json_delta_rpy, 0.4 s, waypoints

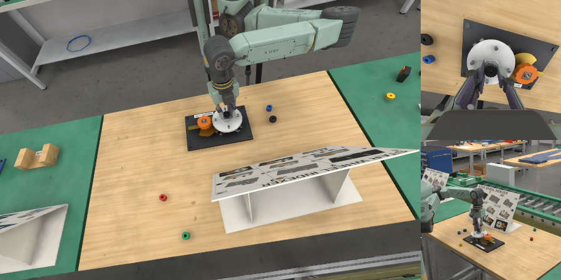R 572 -110 90, 0 0 -100, 23 -97 0, 25. Base. Camera 1009 -139 674, -50 -6 -86, 13 98 -14

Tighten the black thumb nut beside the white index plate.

{"arm": {"position": {"x": 2.1, "y": 1.0, "z": -1.0}, "rotation": {"roll": 0.4, "pitch": -0.2, "yaw": -19.7}, "grip": 0.00}, "base": {"forward": 0.0, "left": -0.1, "turn_left": 0.0}}
